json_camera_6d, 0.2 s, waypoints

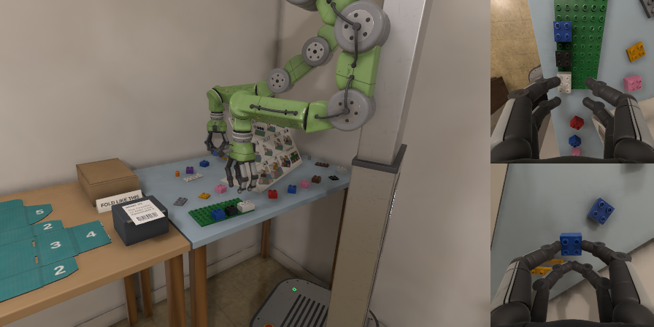R -135 -65 1381, -3 94 34, -100 -3 -1, 25, tips 19 -22 146, 18 19 146, -18 5 145, -18 -5 145. L -16 70 934, -4 94 34, -55 -30 78, 36, tips 19 26 147, 18 -26 146, -18 -26 146, -18 26 147. Base. Camera 467, 3 -94 -34
{"right": {"position": [-0.135, -0.065, 1.381], "rotation": [-0.003, 0.337, -0.942, -0.999, -0.032, -0.008], "gripper": 0.025, "thumb": [0.019, -0.022, 0.146], "index": [0.018, 0.019, 0.146], "middle": [-0.018, 0.005, 0.145], "ring": [-0.018, -0.005, 0.145]}, "left": {"position": [-0.016, 0.070, 0.934], "rotation": [-0.832, 0.159, -0.531, -0.554, -0.299, 0.777], "gripper": 0.036, "thumb": [0.019, 0.026, 0.147], "index": [0.018, -0.026, 0.146], "middle": [-0.018, -0.026, 0.146], "ring": [-0.018, 0.026, 0.147]}, "base": [0.000, 0.000, 0.000]}

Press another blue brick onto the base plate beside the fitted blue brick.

{"right": {"position": [-0.135, -0.065, 1.381], "rotation": [-0.004, 0.336, -0.942, -1.000, -0.030, -0.007], "gripper": 0.010, "thumb": [0.019, 0.006, 0.133], "index": [0.018, -0.020, 0.124], "middle": [-0.018, -0.030, 0.120], "ring": [-0.018, 0.029, 0.120]}, "left": {"position": [-0.016, 0.070, 0.934], "rotation": [-0.832, 0.159, -0.532, -0.554, -0.299, 0.777], "gripper": 0.036, "thumb": [0.019, 0.026, 0.147], "index": [0.018, -0.026, 0.146], "middle": [-0.018, -0.026, 0.147], "ring": [-0.018, 0.026, 0.147]}, "base": [0.000, 0.000, 0.000]}
